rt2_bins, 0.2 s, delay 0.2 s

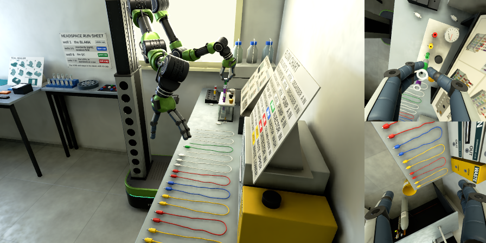R 342 -879 322, 17 -27 -95, 91 -33 26, 126, tips 0 -75 146, 12 74 147, -12 74 147. L 571 -42 256, -10 -1 -99, 99 12 -10, 3, tips 0 10 144, 12 -10 146, -12 -10 146. Base. Camera 499 -1583 757, -13 87 -47, 99 13 -3

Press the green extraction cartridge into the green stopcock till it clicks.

0 128 128 128 128 128 128 0 128 128 128 128 128 128 128 128 128 128 128 128 128 128 128 255 128 128 128 128 128 128 128 128 128 128 128 128
